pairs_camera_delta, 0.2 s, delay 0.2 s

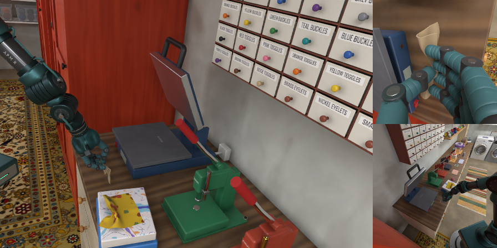R -315 136 1059, 27 75 60, -87 46 -19, 0, tips 0 -9 144, 35 -4 144, 12 5 147, -12 5 147, -35 -3 145. Camera 734, 12 -88 -46

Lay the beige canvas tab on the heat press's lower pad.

position x=+43 y=-80 z=+0 rotation rx=+5.0 ry=+4.1 rz=-9.7 grip=+1 thumb thumb_x=+0 thumb_y=+12 thumb_z=-6 index index_x=+0 index_y=+0 index_z=+0 middle middle_x=+0 middle_y=-7 middle_z=-3 ring ring_x=+0 ring_y=-5 ring_z=-2 little little_x=+0 little_y=+0 little_z=+0
